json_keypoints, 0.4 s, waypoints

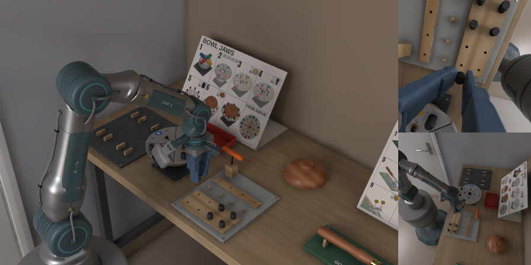R 316 -340 88, -1 -1 -100, -75 67 0, 16. Base. Camera -977 -443 1202, 81 6 -59, 6 -100 -1
{"arm": {"points": [316.5, -339.2, 208.2, 329.1, -352.2, 88.3, 302.5, -328.4, 88.2]}, "base": [0.0, 0.0, 0.000]}

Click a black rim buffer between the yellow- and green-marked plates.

{"arm": {"points": [410.6, -331.7, 240.8, 418.5, -339.1, 120.9, 403.5, -325.8, 120.8]}, "base": [0.2, 0.0, 0.000]}
